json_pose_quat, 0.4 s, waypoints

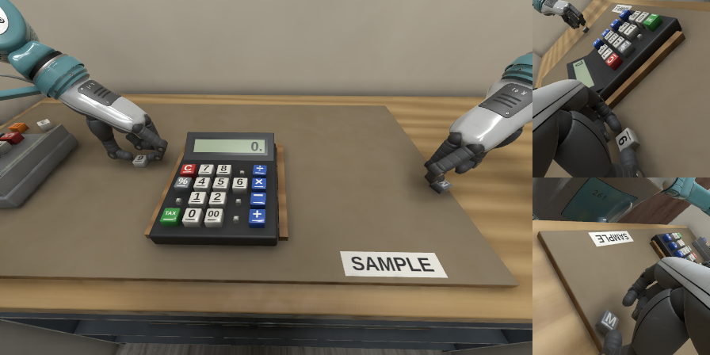R 530 -214 894, 0 0 -100, -56 83 0, 21, tips 17 21 106, 17 72 107, 6 44 74. L 489 288 878, -1 0 -100, -14 99 0, 14, tips 18 -26 107, 17 -67 107, 6 -44 74. Base. Head 11 47. Camera 257 16 1133, 67 13 -73, 19 -98 0
{"right": {"position": [0.530, -0.214, 0.894], "rotation": [0.001, 0.290, -0.957, 0.000], "gripper": 0.021, "thumb": [0.017, 0.021, 0.106], "index": [0.017, 0.072, 0.107], "middle": [0.006, 0.044, 0.074]}, "left": {"position": [0.489, 0.288, 0.878], "rotation": [0.003, 0.069, -0.998, 0.001], "gripper": 0.014, "thumb": [0.018, -0.026, 0.107], "index": [0.017, -0.067, 0.107], "middle": [0.006, -0.044, 0.074]}, "base": [0.000, 0.000, 0.000], "head": [0.194, 0.818]}

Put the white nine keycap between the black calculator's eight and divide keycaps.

{"left": {"position": [0.489, 0.288, 0.876], "rotation": [0.003, 0.065, -0.998, 0.001], "gripper": 0.007, "thumb": [0.017, -0.030, 0.107], "index": [0.018, -0.058, 0.108], "middle": [0.006, -0.043, 0.074]}}
